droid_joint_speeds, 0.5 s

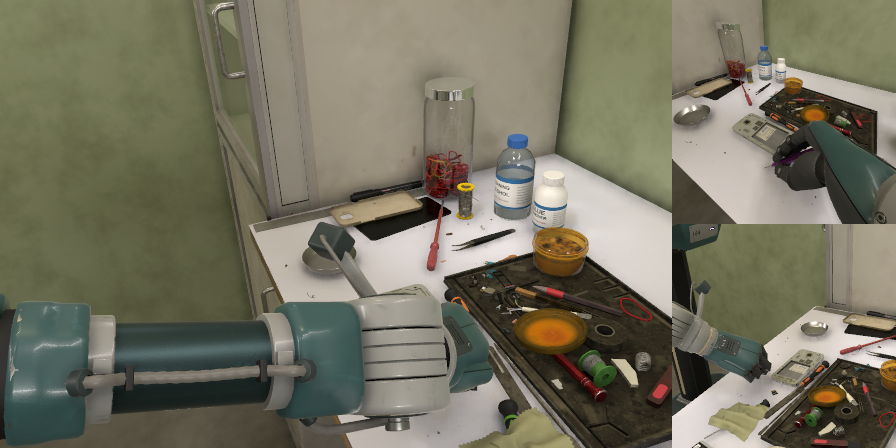R joints 73 68 -90 67 139 -48 -29, 584 -361 37, -11 53 -84, 97 22 1, 0, tips 15 42 124, 25 55 126, 6 54 125, -10 41 62, -21 40 56. Torso joints 593. Camera 398 -757 447, 26 83 -49, 94 -33 -8

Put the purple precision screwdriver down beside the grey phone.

[0.16, 0.05, -0.17, 0.27, -0.59, 0.27, 0.32, 1.00, 0.000, 0.000, 0.000, 0.000, 0.000, 0.000, 0.000, 0.000, 0.000, 0.000, 0.000, 0.000, 0.000, 0.000, 0.000, 0.000]
